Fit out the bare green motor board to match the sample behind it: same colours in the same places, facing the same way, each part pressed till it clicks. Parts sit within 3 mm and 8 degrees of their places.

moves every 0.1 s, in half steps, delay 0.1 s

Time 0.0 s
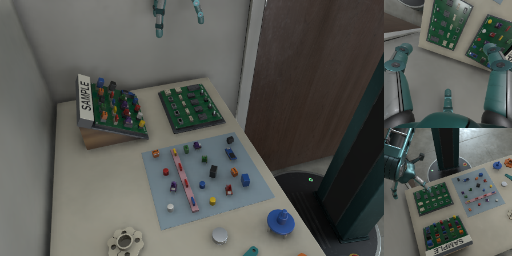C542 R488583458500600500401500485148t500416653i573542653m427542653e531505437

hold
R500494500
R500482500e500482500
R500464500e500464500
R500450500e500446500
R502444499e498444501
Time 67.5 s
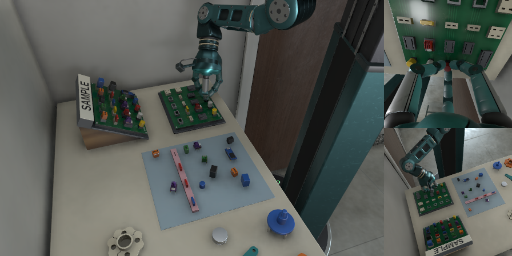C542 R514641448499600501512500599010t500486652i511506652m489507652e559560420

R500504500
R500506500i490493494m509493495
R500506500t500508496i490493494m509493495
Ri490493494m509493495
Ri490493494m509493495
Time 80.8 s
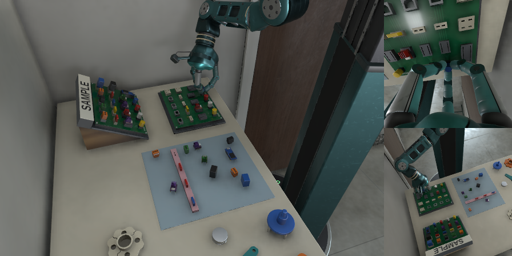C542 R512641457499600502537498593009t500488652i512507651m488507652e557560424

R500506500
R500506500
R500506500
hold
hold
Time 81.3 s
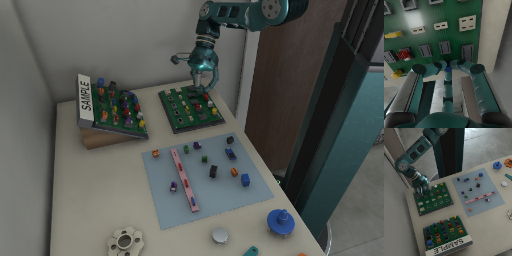C542 R512643457499600502537498593009t500488652i512507651m489507652e556560424

hold
Rt500504498i495497497m505497497
Rt500501500i499500500m501500500
Rt500499500i501500500m499500500
Rt500498500i501501500m499501500
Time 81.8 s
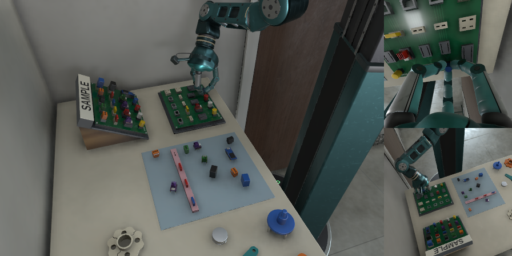C542 R512642457499600502537498593012t500487653i513508652m488507652e556560424

Rt500498500i502501500m498501500
Rt500497500m498501500
hold
Rt500498500
R500494500t500498500m499501500
R499484503
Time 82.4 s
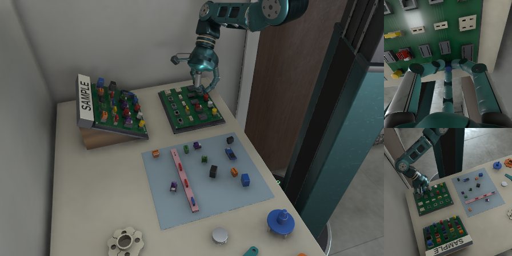C542 R512643457499600502537498593017t500483653i515509652m485508652e557560424

R499476503t500505500i497498501m504498500
R500476500t500505500
R500482500t500505500i496498500
R500492500497500499500t500505500i495497500m505497500
Rt500505500i495497500
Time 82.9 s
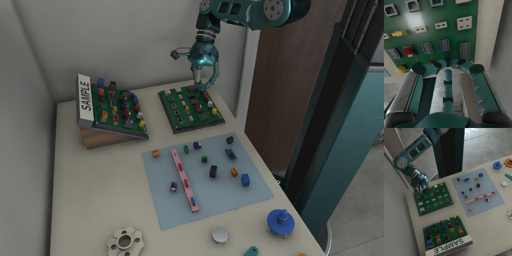C542 R512638457500600502537499593008t500488653i511506653m489506653e557560423

Rt500505500i495497500m505497500
R500500500499500498500t500505500i495497500m505497500
Rt500503498i495497497m504498497
R500502500t500507496i492495495m508495495
R500508500t500506497i493496496m506496496
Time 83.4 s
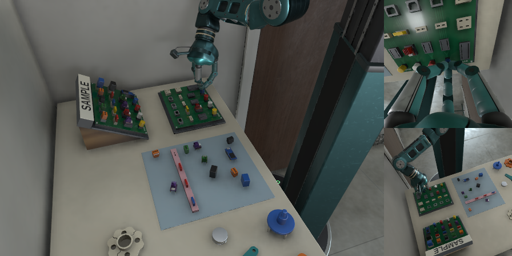C542 R512638457500600501537499593000t500492653i507504653m493504653e557560424

R500514500
R500516500
R501516497t500505498
R501518497t500509496i490494495m511494494
R501520497i489494494m512493494
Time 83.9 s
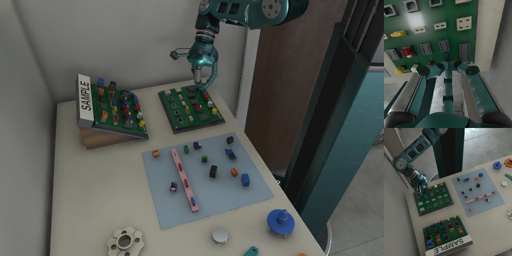C542 R511639458500600501537499593000t500493653i506504652m493504653e556559425

Rt500510495i488493493m513493493
Rt500511495i487492493m514492492
Rt500512494i486492492m515491491
Ri485491491m516491490
R497506490499498498500t500510494i487493492m514492491
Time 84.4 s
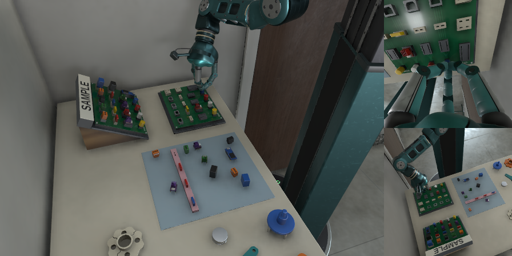C542 R511639458500600501537499593000t500493653i506504652m493504653e556560425

R490482478499492498500t500501497i496498496m505497495
R473468453497478499500t500491499i507504499m495503498
R456472426498464501500t500488500i510506500m490506500
R448488405500456500500
R449496398500452500500
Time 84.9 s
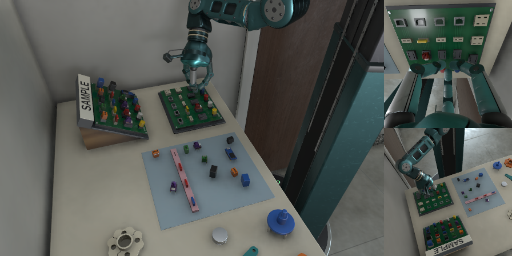C542 R504634444501600501516499599017t500482652i514508652m486508652e557560422

R452500396498452501500
R457500396497454499500
R462500393497454499500
R468500392498454501500
R474502390498456501500
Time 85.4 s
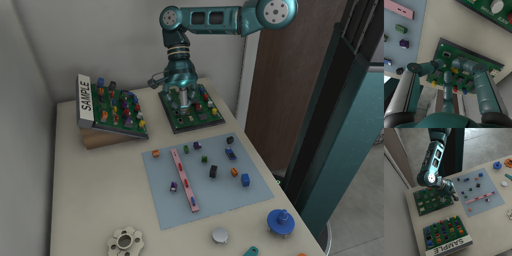C542 R493634417501600501474499597021t500481652i516509652m483510652e551559420

R481500389498458501500
R486500386498460501500
R493500387497460499500
R497500386497460499500
R502500386497462499500
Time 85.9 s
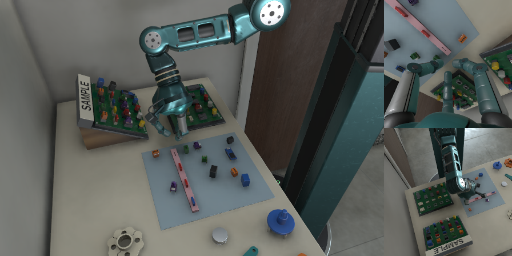C542 R491634388501600501442499581021t500481652i516509652m483510652e542558413

R506500389498466501500
R510500393498468501500
R510504409497474499500
R508512433497482499500
R503516461497490499500
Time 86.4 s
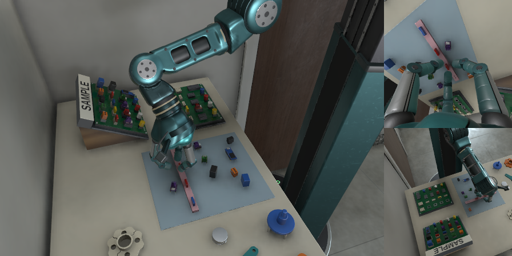C542 R493636364500600501423500564021t500481652i516509652m483510652e534554403

R500512484
R499506498
hold
hold
R500500500
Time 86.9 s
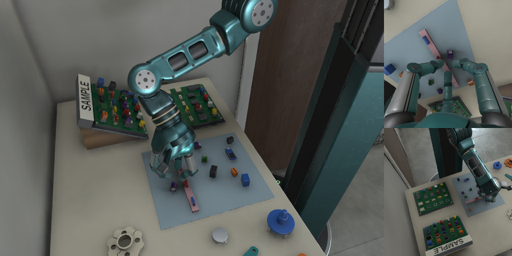C542 R493637362501600500422500563021t500481652i516509652m483510652e532553401

hold
hold
R493508495
R487514489498498501500
R490518490
R497520495
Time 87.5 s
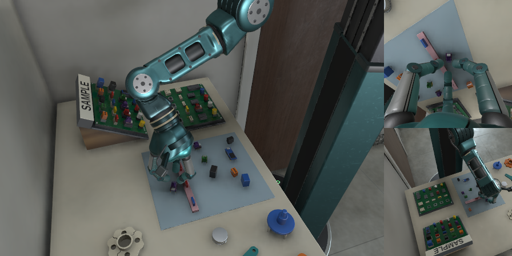C542 R491640360500600500422500562021t500481652i516509652m483510652e529551399

R500524500
R500526500
R500524500
R500520500
hold
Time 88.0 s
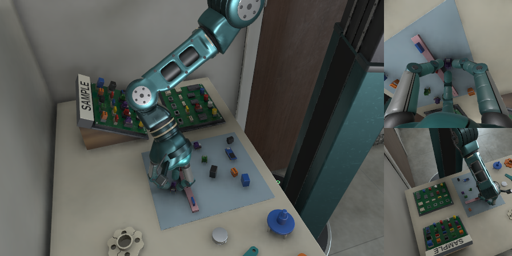C542 R491646360500600500422500562021t500481652i516509652m483510652e523548396

hold
hold
R501500502t500502500i498499500m502499500
Rt500505500i496498500m504498500
hold
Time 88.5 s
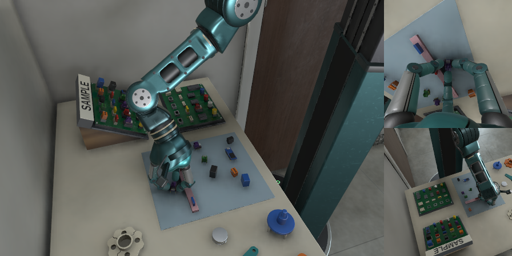C542 R491646360500600500422500562018t500483652i515509652m485509652e523548396

Rt500505500i496498500m504497500
Rt500505500i496498500m504497500
Rt500499500i501500500m504497500
Rm505497500
Rt500504498i496498498m503498498
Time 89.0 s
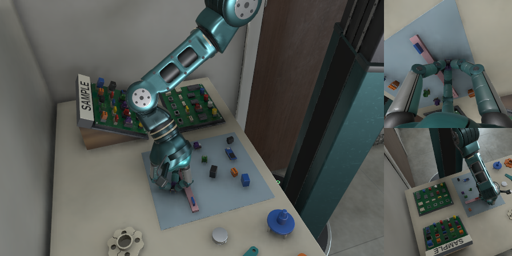C542 R491646360500600500422500562012t500485653i514508653m490506653e523548396

Rt500508497i491495496m506496496
hold
Ri492495496m505497496
Rt500507497i491495496m506497496
hold
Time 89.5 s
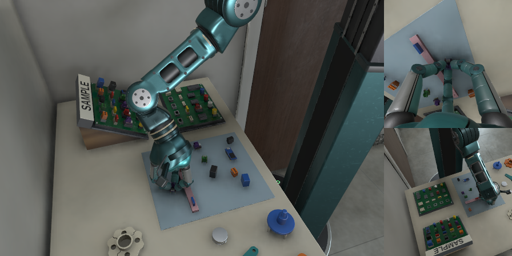C542 R491646360500600500422500562007t500487652i512507652m492505651e523548396

Rm505497497
Ri490495495
R500498500t500508497m506497497
R500480500498498504500i490495495
R501458502494498506500i489495495
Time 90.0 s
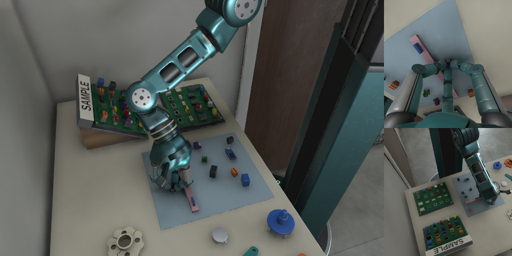C542 R491645360500600499421500562007t500487653i512507652m492505651e525549397

R502446508491496508500t500509496i488494494m507496496
R497448527491474512500t500509495i487494493
R489454550491448517500i487494493
R484470569496432518500i487494493
R481488580502426520500i487494493
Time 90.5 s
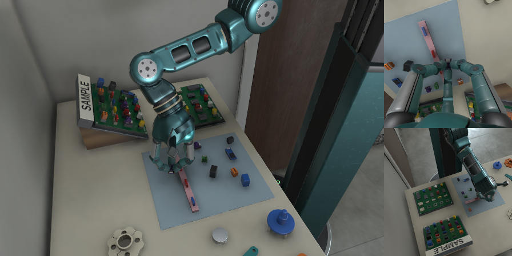C542 R489633369490599490407494536007t500488652i512507653m492504651e536555406

R483498588508424518500
R487500595513426518500
R492500603518426515500
R497500612523428512500i487494493
R504500615525430507500i487494493
